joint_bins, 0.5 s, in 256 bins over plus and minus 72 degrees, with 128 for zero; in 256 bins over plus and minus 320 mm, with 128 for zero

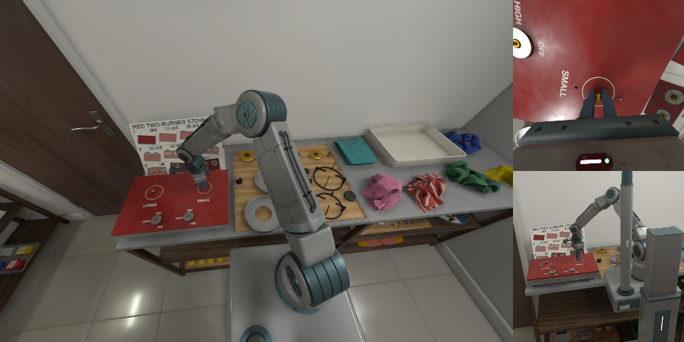R joints -16 48 35 97 -34 47 -44, 472 350 95, -1 0 -100, 94 35 -1, 13. Torso joints 553. Base. Camera -1 143 759, 63 -6 -78, -9 -100 0

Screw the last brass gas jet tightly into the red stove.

128 128 128 128 128 128 128 0 128 128 128 128
